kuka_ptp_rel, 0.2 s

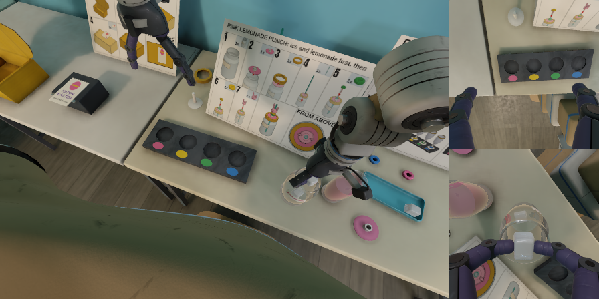R joints 107 7 -113 115 -64 6 61, 305 -107 124, 0 0 -100, -71 71 0, 20, tips 0 -19 130, 0 18 131. L joints 136 37 -125 111 -72 30 -112, 371 294 269, 0 0 -100, 0 -100 0, 126, tips 0 75 146, 0 -74 147. Torso joints 491. Base. Camera 82 25 581, 44 17 -88, 37 -93 0

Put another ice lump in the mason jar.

R: PTP_REL {A1 0.38, A2 0.21, A3 0.25, A4 0.15, A5 -0.16, A6 0.41, A7 -0.02}
R: GRIP(34.8)
R: SET_thumb({thumb_x 0.0, thumb_y -9.1, thumb_z -0.4})
R: SET_index({index_x 0.0, index_y 9.5, index_z -0.2})
